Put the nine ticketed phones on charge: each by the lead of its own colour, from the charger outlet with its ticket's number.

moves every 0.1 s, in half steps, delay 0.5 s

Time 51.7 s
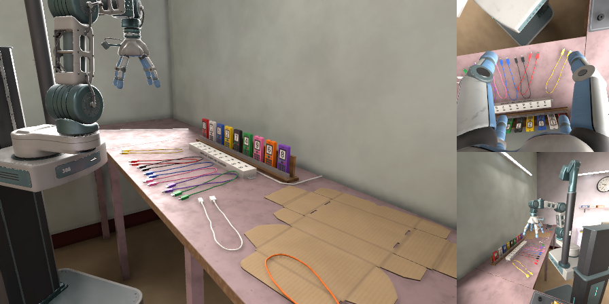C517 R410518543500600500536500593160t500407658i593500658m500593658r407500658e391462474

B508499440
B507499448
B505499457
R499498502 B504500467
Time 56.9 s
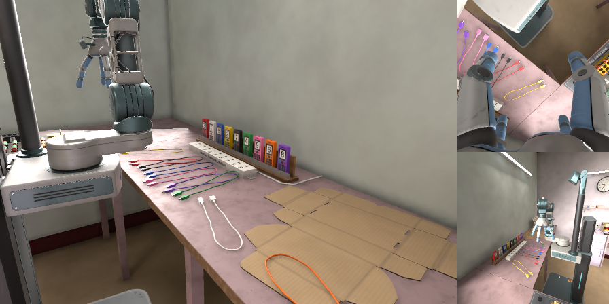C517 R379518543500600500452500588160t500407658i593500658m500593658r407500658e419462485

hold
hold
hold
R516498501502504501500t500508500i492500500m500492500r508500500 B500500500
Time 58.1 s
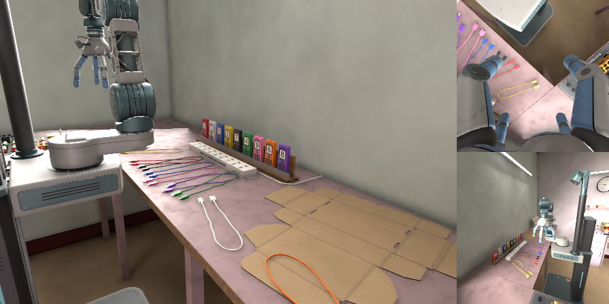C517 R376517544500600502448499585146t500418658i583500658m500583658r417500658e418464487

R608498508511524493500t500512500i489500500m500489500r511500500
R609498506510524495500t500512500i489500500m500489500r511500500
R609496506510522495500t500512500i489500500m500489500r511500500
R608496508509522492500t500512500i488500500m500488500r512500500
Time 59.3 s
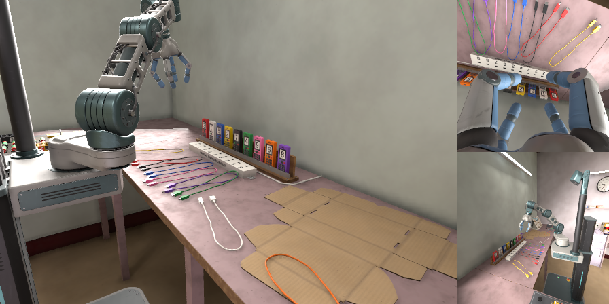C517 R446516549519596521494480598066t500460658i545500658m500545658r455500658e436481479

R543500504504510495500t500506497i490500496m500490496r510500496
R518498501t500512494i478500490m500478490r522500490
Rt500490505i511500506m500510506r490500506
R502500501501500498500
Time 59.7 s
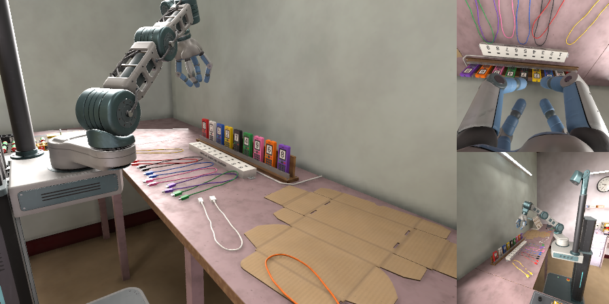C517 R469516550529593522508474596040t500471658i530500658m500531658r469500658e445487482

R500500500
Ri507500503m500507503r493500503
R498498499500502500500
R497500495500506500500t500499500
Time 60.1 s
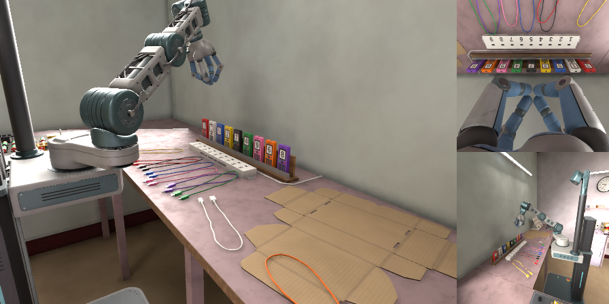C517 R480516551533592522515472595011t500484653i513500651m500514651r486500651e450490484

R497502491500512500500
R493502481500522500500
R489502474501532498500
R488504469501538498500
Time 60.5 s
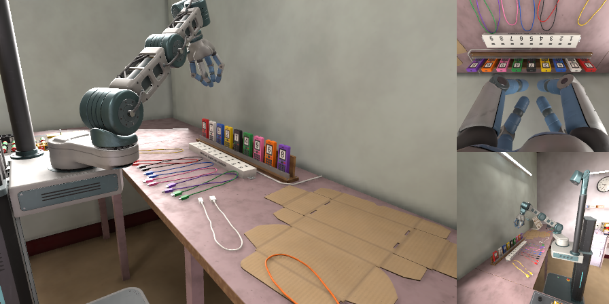C517 R480516551534591522515471595029t500475658i525500657m500524657r476500657e450490485

R487506467500540500500e483496495
R487506467500540500500
R487504467500540500500
R487506467498540499500e485490493
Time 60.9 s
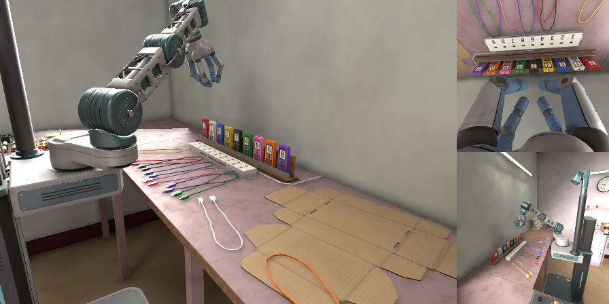C517 R479516549536591519524471593031t500475658i525500657m500525657r475500657e449491484

R487506467498540499500e491460489
R488504469500540500500e498438491
R489502467500540500500e504424495
R487504467500540500500
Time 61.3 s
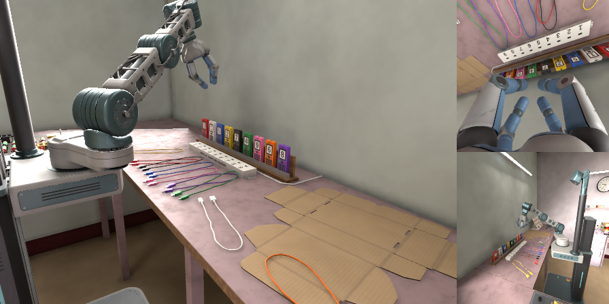C517 R477517542541591509549470582031t500474658i525500657m500525657r475500657e445491482

R485506468499540502500
R483506466499540502500
R485504466498542499500e498434508
R485504468498540499500e500430515
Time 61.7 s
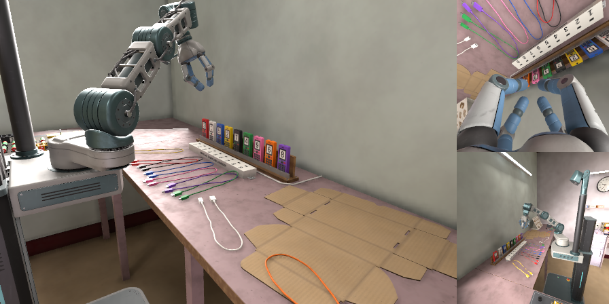C517 R474518535542591497570470564031t500474658i525500657m500525657r475500657e443484480

R478508470498542499500e490450505
R479506465498542499500e492482491
R486506462498542499500e497498482
R489516467498542499500e499506481
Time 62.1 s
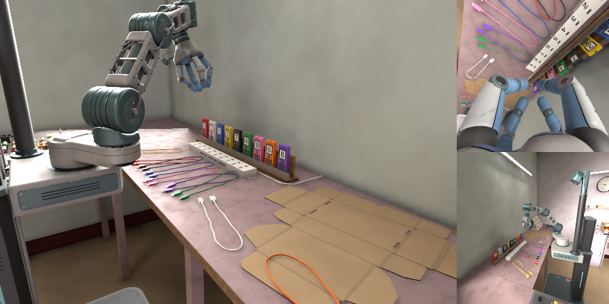C517 R471519527539591485586470541031t500474658i525500657m500525657r475500657e441477478

R484528470498540499500e502510486
R485542468498540499500e504514487
R485552468500540500500e506520487
R485556468500540500500e505526485
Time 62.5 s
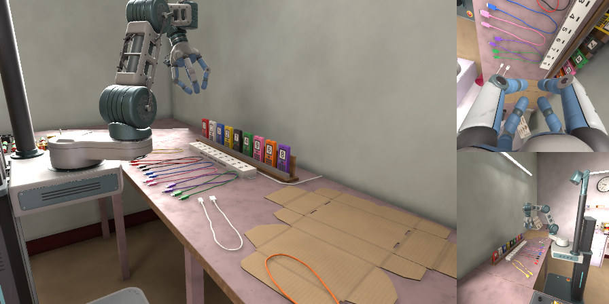C517 R467520520534590473594469515031t500474658i525500657m500525657r475500657e441467478

R485556468500538500500
R486558471499538502500e499534483
R486558471499540502500e496536478
R483558468500540500500e492536477
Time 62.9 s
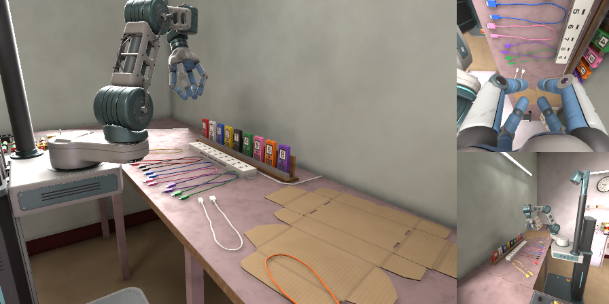C517 R464526513525589463594468486031t500474658i525500657m500525657r475500657e441469475

R484558470500540500500e490538476
R486558471500540500500e489540476
R485558468500540500500e489540476
R485558468500540500500e487538475
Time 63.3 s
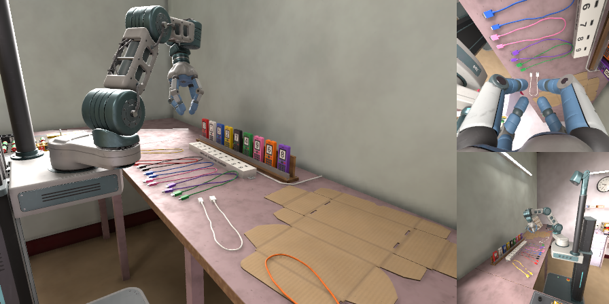C517 R461538506513589457586468460031t500474658i525500657m500525657r475500657e442475472

R486558471500538500500e488538478
R486556471500538500500e484538476
R486558471500540500500e476540474
R486558471502540501500e477540472
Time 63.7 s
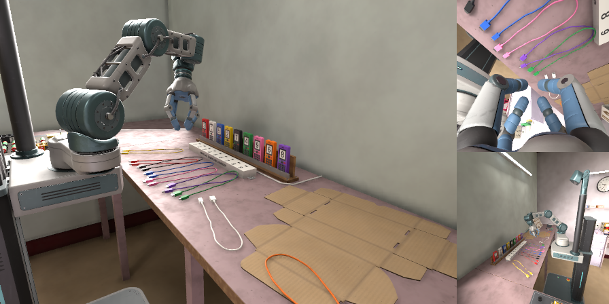C517 R457551500500589454570467437031t500474658i525500657m500525657r475500657e440484467

R486556471500540500500e474540475
R487554473499538502500e477534479
R490548478499534502500e488524484
R496530486499522502500e495514488
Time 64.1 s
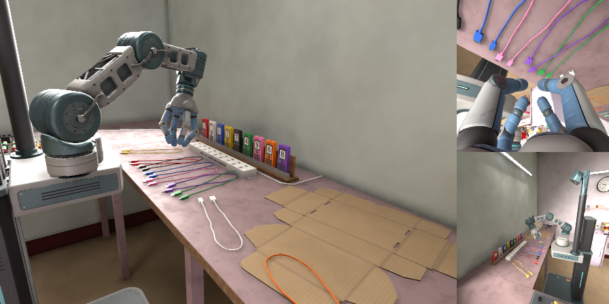C517 R453563493487588455549467419031t500474658i525500657m500525657r475500657e437492463

hold
hold
hold
hold
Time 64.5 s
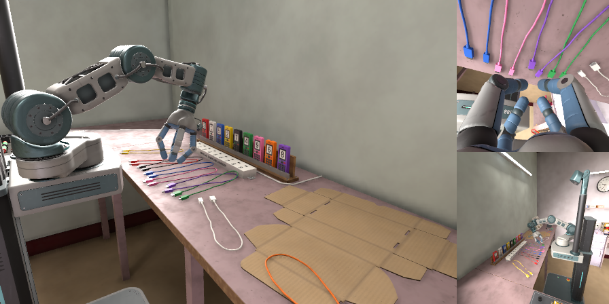C517 R450575487474588461523466409031t500474658i525500657m500525657r475500657e432500457

hold
hold
hold
hold
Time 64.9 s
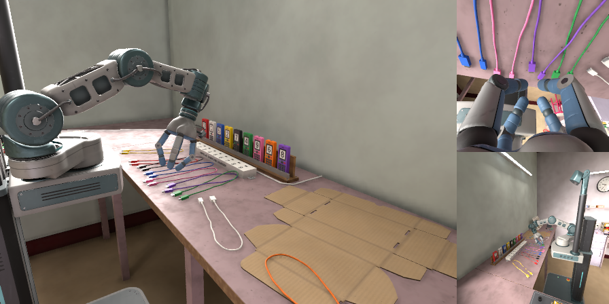C517 R449579485469588463515466407031t500474658i525500657m500525657r475500657e432502456

hold
R503492503
R510482507
R519470512
R523464515
R519466514
R514476510e513462504
R507488504
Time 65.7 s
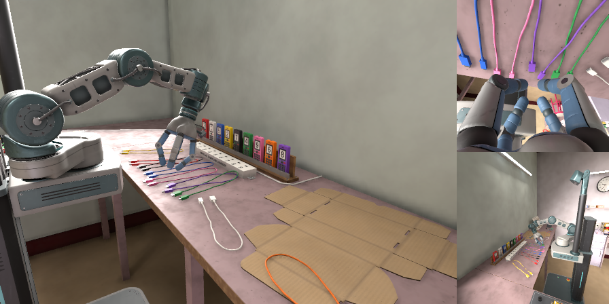C517 R449578486469588463515466407031t500474658i525500657m500525657r475500657e432501456

hold
hold
hold
hold
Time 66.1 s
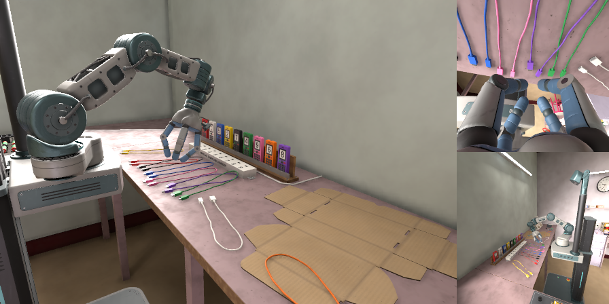C517 R454572488469588463515466407031t500474658i525500657m500525657r475500657e438491457

R501500502502496501500
R503500503503494503500
R505500506505492506500
R508502509507488506500e513488506
R509502511508484507500e510486507
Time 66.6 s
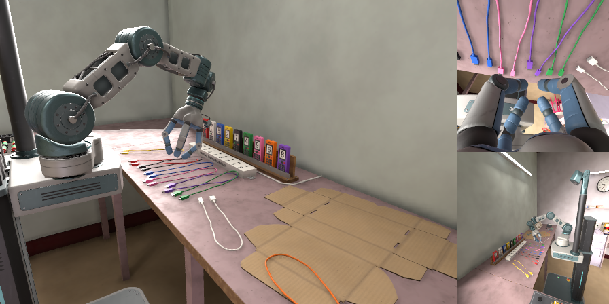C517 R454570489469588463515466407031t500474658i525500657m500525657r475500657e438489458

R509502511510482507500e514484508
R510504516512480510500e520482510
R511506518514478510500e524482516
R510504522516474511500e522480517
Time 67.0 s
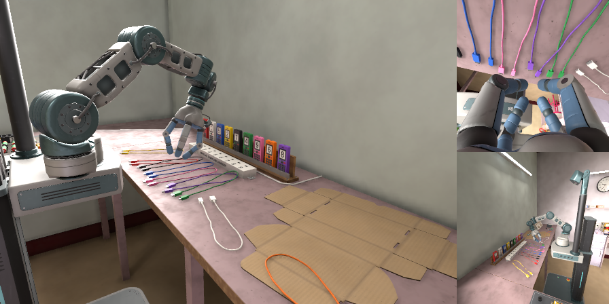C517 R455570490469588464520469407031t500474658i525500657m500525657r475500657e440488458

R510506524517470512500e523482521
R508506528517468512500e523478528
R507508533517468512500
R504508537519466512500
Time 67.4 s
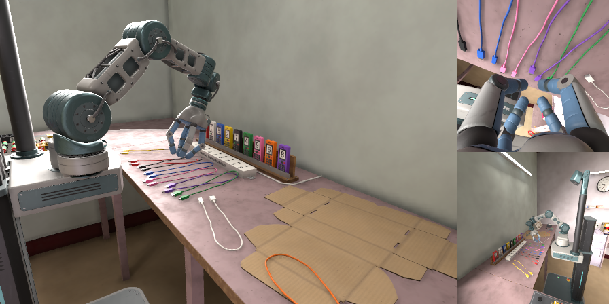C517 R457571493468589467535478409031t500474658i525500657m500525657r475500657e443485460

R500510535521462513500e516468538
R495510538522460511500e510450549
R493512544520462508500e502460549
R502508536518474503500e499474537
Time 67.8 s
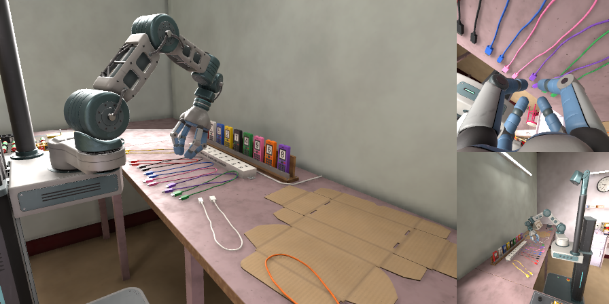C517 R459573498467589470556493417031t500474658i525500657m500525657r475500657e448481464

R523506521516496494500e497474522
R546506508510520486500e496472505
R561504491506538481500e495474496
R565502480505546476500e488476490
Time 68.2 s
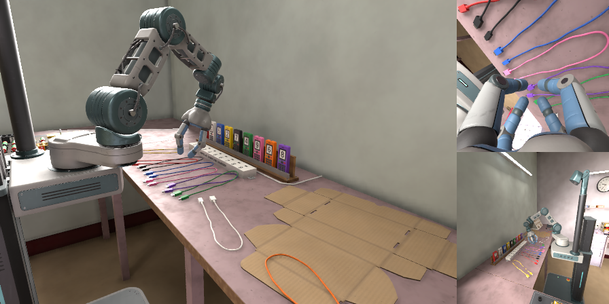C517 R459575507466591475576511436031t500474658i525500657m500525657r475500657e451475472

R562502475501546475500e482478490
R552502468499544477500e477482499
R534504464493538481500e474486511
R510504466486530490500e474490525
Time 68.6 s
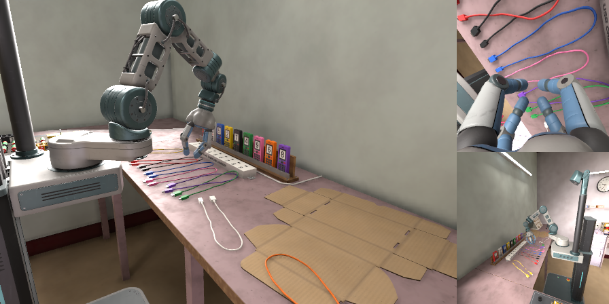C517 R465577511471594485575513435031t500474658i525500657m500525657r475500657e451470477

R493502469482522497500e476494537
R480500471479520500500e475496541
R469498472479518502500e473498540
R462498474480518502500e472498538
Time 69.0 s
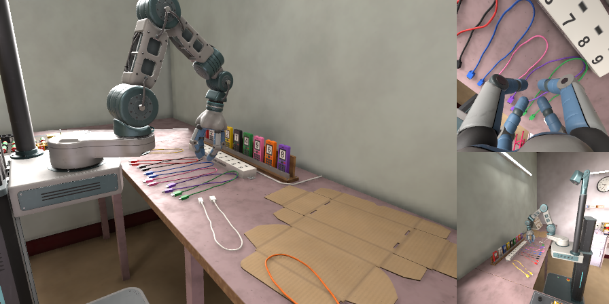C517 R478577505483598493551503414031t500474658i525500657m500525657r475500657e448465475

R458496475482518503500e471498535
R456496474484516506500e469498533
R453494475484514506500e469498528
R453494477484514504500e470498524
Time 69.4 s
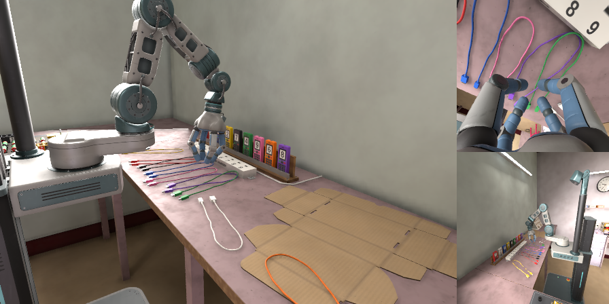C517 R476578498483597484536491407031t500474658i525500657m500525657r475500657e443464482

R454494478486514504500e470498522
R456494480489512503500e473500521
R459494483491510503500e474498517
R463494485491508503500e477500514
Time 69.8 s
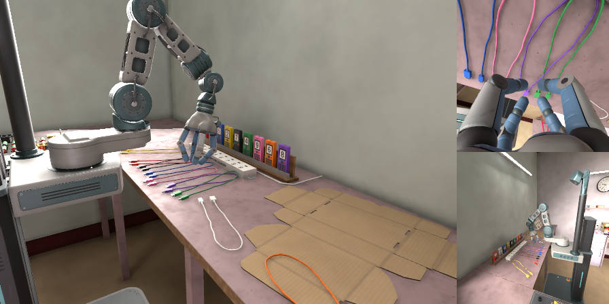C517 R466577492478594475525481405031t500474658i525500657m500525657r475500657e436463489

R469494486491508503500e482500511
R474494490493506502500e485500508
R480496492495506503500e488500507
R485498493e492500506
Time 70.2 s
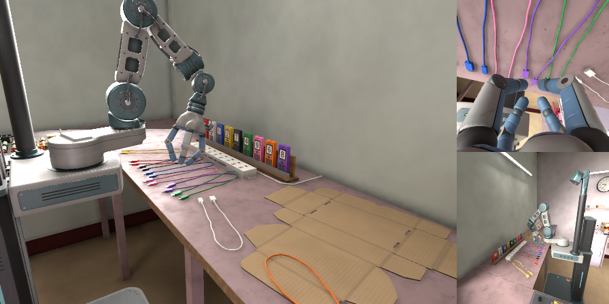C517 R457576488473591469516473405031t500474658i525500657m500525657r475500657e430463493

R492500498498502501500e495500503
R496500499e499500502
hold
hold
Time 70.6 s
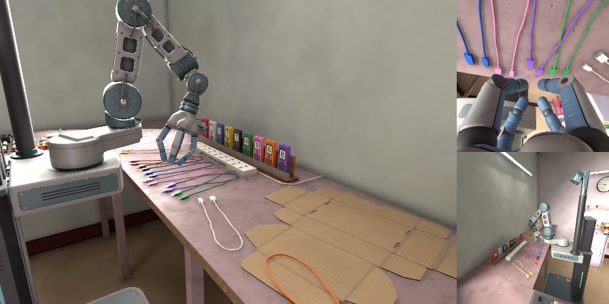C517 R450574485469589466511468406031t500474658i525500657m500525657r475500657e425462495

hold
R502528501
R502552501e538516526
R500542500e527514523
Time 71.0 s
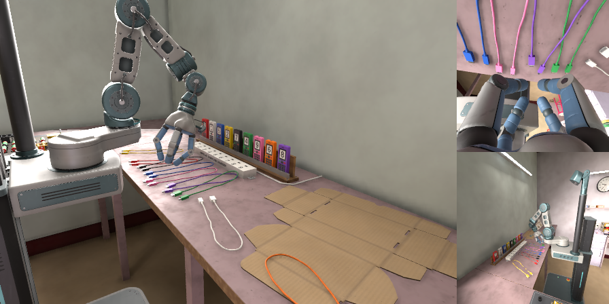C517 R448574484468588465510467406031t500474658i525500657m500525657r475500657e424463496

R498514499501498498500
hold
hold
R501504502496500505500
R501510502491502510500
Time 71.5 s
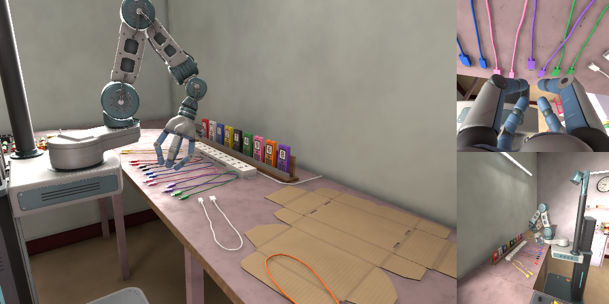C517 R449580484468588465510467406031t500474658i525500657m500525657r475500657e429464499

R505520506483502516500
R504526507475502522500
R504528507472502525500
R502530507474502524500
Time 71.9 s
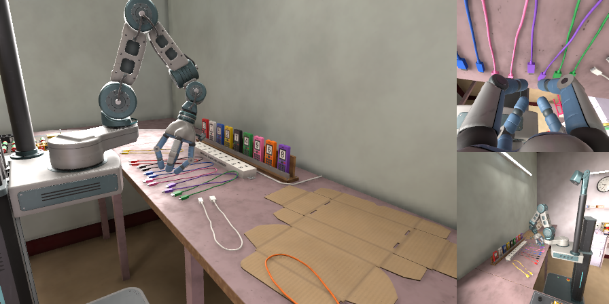C517 R448582484469588465511467406031t500474658i525500657m500525657r475500657e429465500

R501530504480500519500
R501526502488500513500
R501522502
R500520500
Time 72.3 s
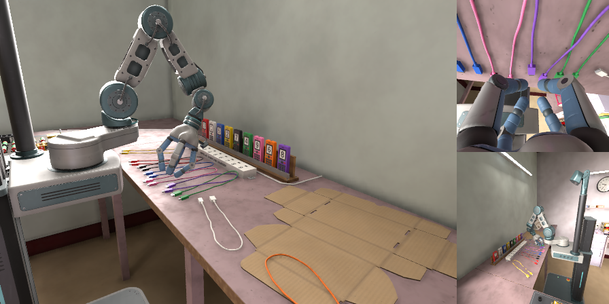C517 R449585485459579455514457411031t500474658i525500657m500525657r475500657e441471507

R500516500
R500510500500500500500
R501508498
Rt500497501i503500501
